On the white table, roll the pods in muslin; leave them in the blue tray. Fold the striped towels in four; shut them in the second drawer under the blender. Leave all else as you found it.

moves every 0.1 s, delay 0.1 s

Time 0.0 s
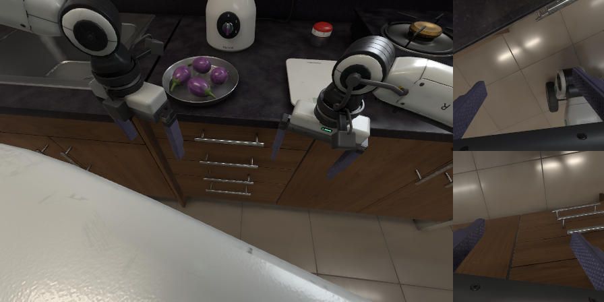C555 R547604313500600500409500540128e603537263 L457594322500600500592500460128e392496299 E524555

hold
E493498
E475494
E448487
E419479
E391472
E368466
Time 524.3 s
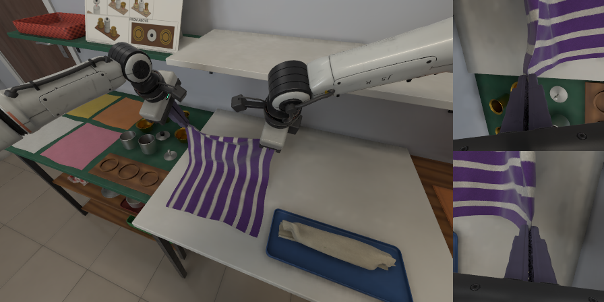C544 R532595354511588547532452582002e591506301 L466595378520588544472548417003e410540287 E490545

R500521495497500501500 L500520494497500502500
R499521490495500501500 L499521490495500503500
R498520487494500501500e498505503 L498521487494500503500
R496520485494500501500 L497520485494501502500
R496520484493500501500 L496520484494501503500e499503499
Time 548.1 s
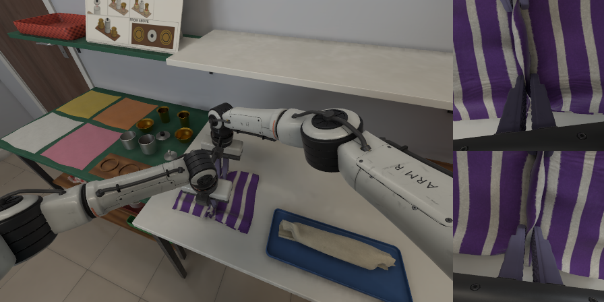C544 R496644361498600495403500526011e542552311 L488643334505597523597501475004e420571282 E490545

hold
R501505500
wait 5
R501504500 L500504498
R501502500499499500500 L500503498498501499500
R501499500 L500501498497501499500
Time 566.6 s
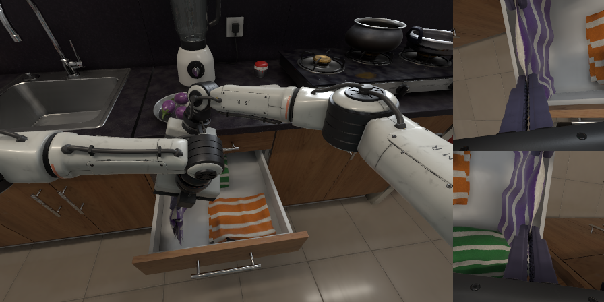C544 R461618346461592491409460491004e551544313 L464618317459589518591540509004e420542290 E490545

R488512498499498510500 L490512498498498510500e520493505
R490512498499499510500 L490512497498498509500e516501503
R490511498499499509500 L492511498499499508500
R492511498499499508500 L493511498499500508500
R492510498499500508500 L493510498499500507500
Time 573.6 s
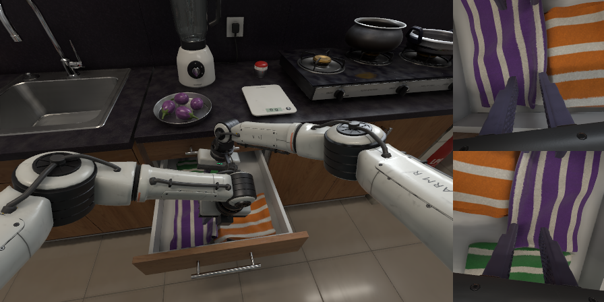C544 R484647350474596491405473487032e554558310 L487648321470594518595528514032e441556290 E490545

R505483501 L506484499
R505486500 L505485500
R504488500e507489502 L504488500
R502492500 L503492500
R501497501 L501496500
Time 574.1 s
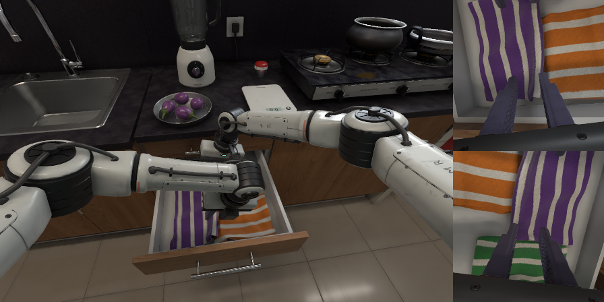C544 R486639351474596491405473487032e560552312 L490639321470594518595528514032e441552292 E490545

hold
R500500500
hold
R502497500500500500503 L500498500500501500500
R505492501500501499500 L499493499500503500500
R507487501501502499505 L498489499500504500497
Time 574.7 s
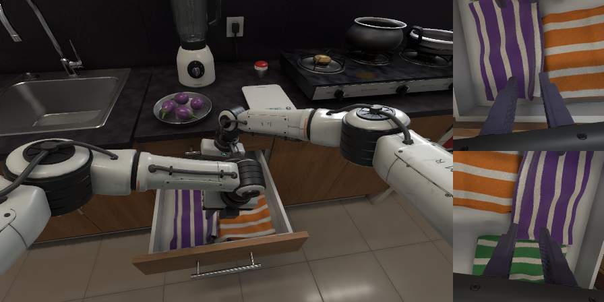C544 R487638351474596490405473487032e560551312 L490639321470594518595528513032e441551292 E490545

R508486501501502499500 L498488499500505500500
R509485501501502498504 L499487499501505500500
R510484501501502498500 L498487499501506499500
R512483501501502498504 L497487498500507499500
R514485501501503498500 L497487497500507500500
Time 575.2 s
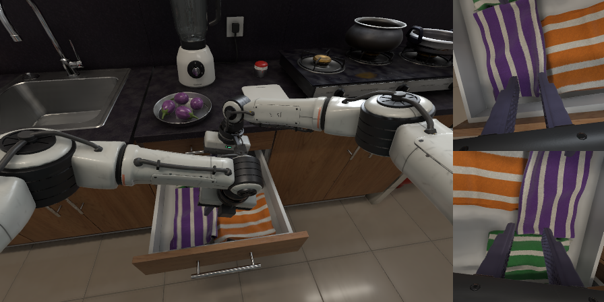C544 R491630351476597494404476490040e566545313 L489632320472594522596527504029e437547292 E490545

R516486501501503498507 L496489497500507500495
R518487501501503497500 L496491497501509500500e490490500
R520487500502503497509 L495493496501511500500e487489499
R522488498502503497500 L494494495501513499500e483491498
R523489497501503497509 L494494495501515499495e482490498
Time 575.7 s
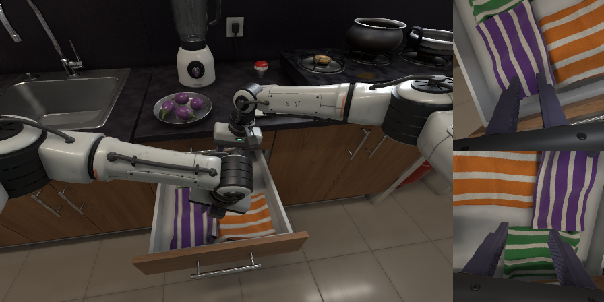C545 R501623352481598498402480495060e575539312 L487627319477593527596527488024e431542292 E490545

R525490496501503497500e522491494 L493495493501516499500
R527489495502504497508 L492494493501516499497
R528489494502504497500 L492495492502516499500
R529493493501503497509 L492498491501517500497
R529492494501503497500 L492497491501517500500
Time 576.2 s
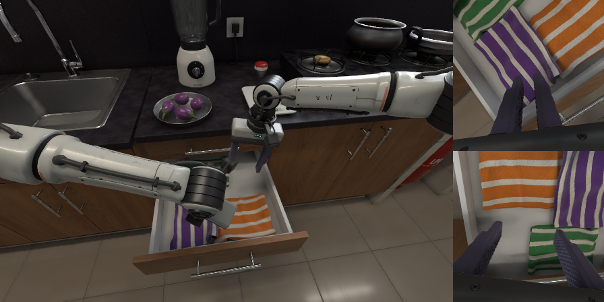C544 R515616349486599503401486501077e587533309 L483623315489593536588526460016e419536290 E490545

R528492493501504497508 L493497491501516499497
R527493493502504497500 L493499491501516499500
R526495493502503497508 L494500491501516499500
R525495493501503497500 L495500491502516499500
R524495492501503497506 L495500492502516499500
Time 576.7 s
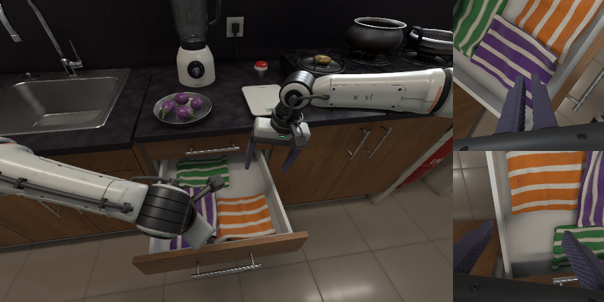C544 R531612345491599507401491507102e600529303 L479622310503592539571526435010e407534285 E490545

R523495492501503497500 L496500492501516500500
R523496492502504497506 L497500492501515500503
R522497492502503497500e513494489 L497500492501514499503
R520497492501503497506 L497500493501513499490
R519497492501503498500 L497500493501512499500
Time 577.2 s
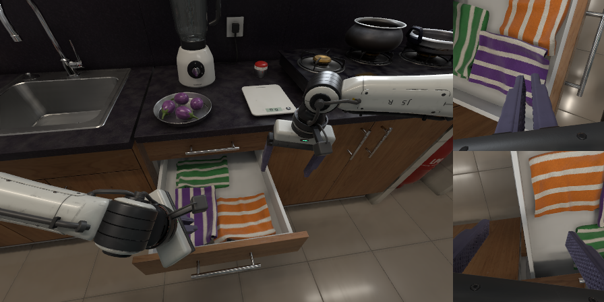C544 R544610341497599511401496513114e609527296 L477622305516591539549527417011e397532279 E490545

R518498493501502498504 L498501493501511499500
R516498494501502498500 L498501494501511500500
R515498494501502498504 L498500495500510500500e494492494
R514499494500502498500 L499500495500508499500
R510499496 L500500496501506499500
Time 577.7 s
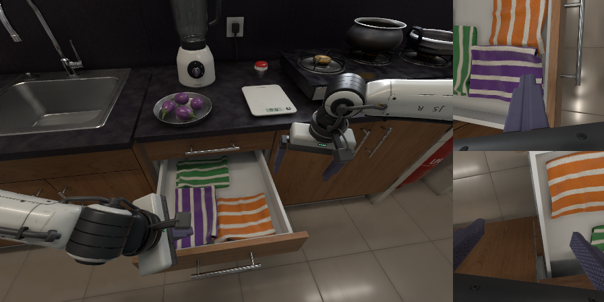C544 R553609337501599513402499518128e616527290 L476622302525590536530528409000e391530274 E490545

R503500498
hold
hold
L503500497500500502500
L508501493500500503500
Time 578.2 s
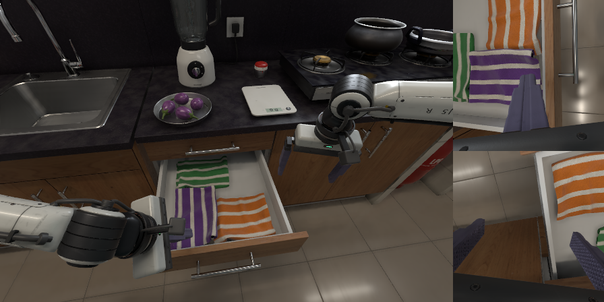C544 R556609336503599513402500519128e617527288 L476622300527590536525529408000e390529274 E490545

L511502491500500503500
L512502490500500503500
L513503490500500504500
L514504490500499505500
L515506491500499505500
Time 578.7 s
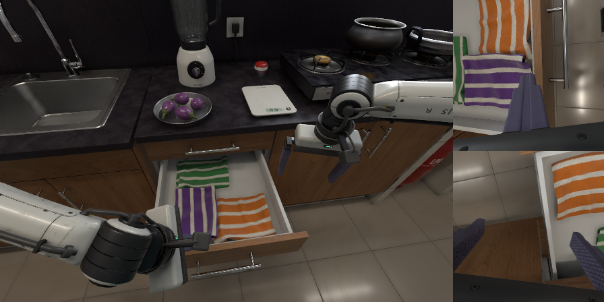C544 R556609336503599513402500519128e617527288 L482624295521591536523531408000e399531280 E490545

L515508492500500505500
L516511492499500505500e533507515
L516513493499500505500e533508514
L515516495500500505500e531511511
R500500500501500500500 L513518496500500504500
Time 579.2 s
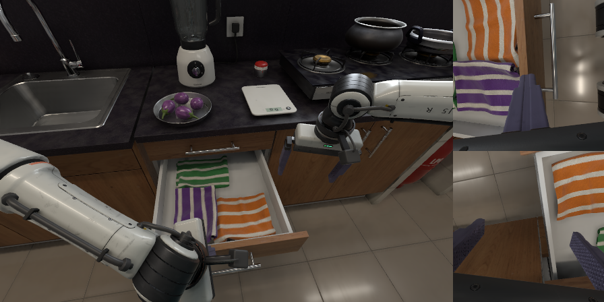C544 R556608336503599513402500519128e617527288 L491629291512593535521532408000e416535289 E490545

L510518498500500504500
L507517500500500503500
L505517502500500502500
R500500500 L503516503500500502500
L502514504
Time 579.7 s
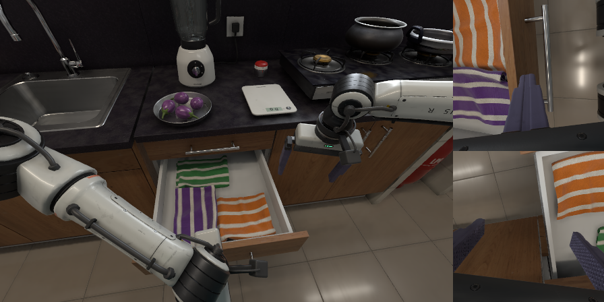C544 R556608336503599514402500519128e617527288 L495639291505593535519534408000e428542292 E490545

L501512504500500501500
L501507502
hold
L500500500
hold
L499500501
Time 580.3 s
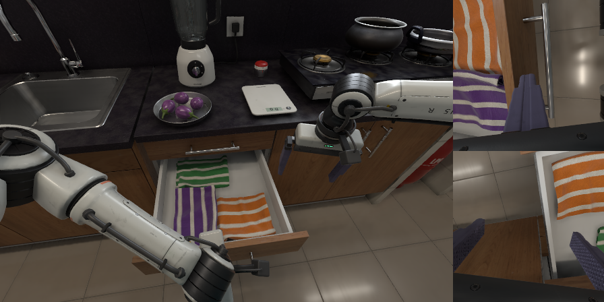C544 R556608336503599514402500519128e617527288 L496643292504594535518534408000e430546292 E490545

L499500505501500500500
L499500509503500500500
L499500512503500500500
L498501513503500500500
L498501518505499501500
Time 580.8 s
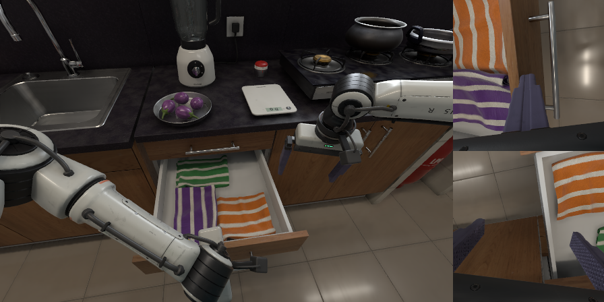C544 R556608336503599514402500519128e617527288 L495643296504593538518536409000e430546292 E490545

L498501519505499501500
L497501519504499500500e501497500
L497501520505499500500
L497501521506500500500
L497501522505500500500
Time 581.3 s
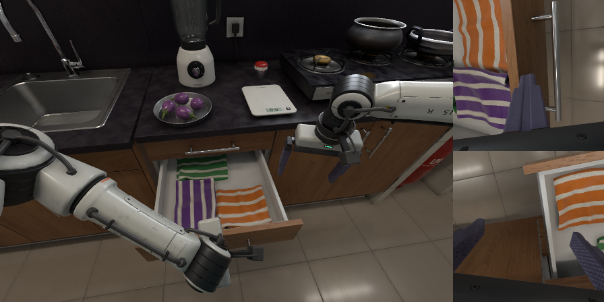C544 R556608336503599514402500519128e617527288 L494644305503589546519545413000e430545292 E490545

L496501523505499501500
L496502524506499501500
L496502524506499501500
L496502524506499500500e502501500
L496501525506499500500e502501500
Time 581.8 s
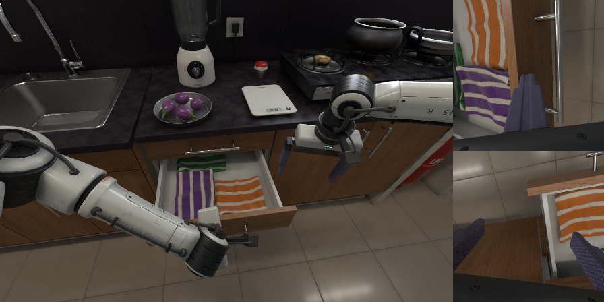C544 R556608336503599514402500519128e617527288 L492644317502584555519553418000e429546292 E490545

L496501526506499501500e502502500
L496501527506499501500e503502500
L496501527506499501500
L496502526506499501500e498511498
L496502525506499500500e495514497
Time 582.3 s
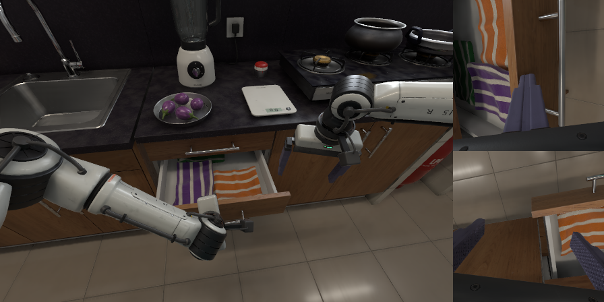C544 R556609336503599514402500519128e617527288 L490645331500577564520563425000e430547292 E490545

L496501525506499500500e497513497
L496501526506499501500e502507499
L496501526506499501500e502506499
L497501526505499500500e498511497
L497501525504499500500e497513496
